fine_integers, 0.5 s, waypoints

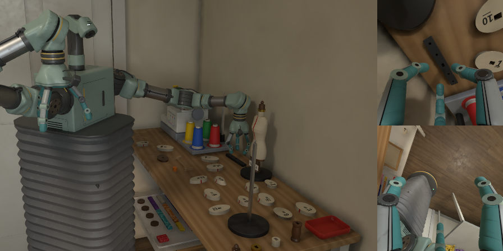R 278 -419 398, 0 0 -100, -71 -71 0, 142, tips 0 -82 147, 71 41 147, -71 41 147. L 569 457 56, 1 1 -100, -67 -74 -1, 51, tips 0 34 146, 29 -17 147, -29 -17 147. Base. Camera 980 -1225 696, -35 89 -29, 93 37 3
27839,-41898,39761,-29018,12007,-33,14210,0,-8186,14666,7075,4083,14672,-7074,4082,14672,56868,45665,5560,-29223,11186,-111,5147,0,3363,14628,2934,-1695,14684,-2922,-1676,14662,0,0,0

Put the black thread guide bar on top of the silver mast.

27837,-41892,39763,-29018,12007,-34,14210,0,-8180,14669,7068,4079,14675,-7068,4079,14675,56804,45543,1837,-29223,11186,-109,5169,0,3366,14624,2967,-1678,14711,-2923,-1741,14682,1,-6,0
